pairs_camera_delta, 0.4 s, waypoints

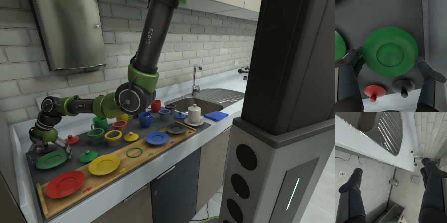R 511 -204 1050, 18 15 97, 10 -99 14, 126, tips 0 -75 146, 12 74 147, -12 74 147. L -487 197 699, 1 92 39, -94 14 -31, 108, tips 0 62 147, 12 -64 147, -12 -63 148. Base. Camera 482, -1 -92 -39

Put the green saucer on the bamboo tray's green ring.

R: position x=+1 y=+0 z=+0 rotation rx=+0.0 ry=+0.0 rz=+0.1 index index_x=+0 index_y=+0 index_z=+0 middle middle_x=+0 middle_y=+0 middle_z=+0 | L: position x=-4 y=-64 z=-10 grip=-14 thumb thumb_x=+0 thumb_y=-16 thumb_z=+2 index index_x=+0 index_y=+16 index_z=+2 middle middle_x=+0 middle_y=+15 middle_z=+2 | base forward=+0 left=+0 turn_left=+0.0
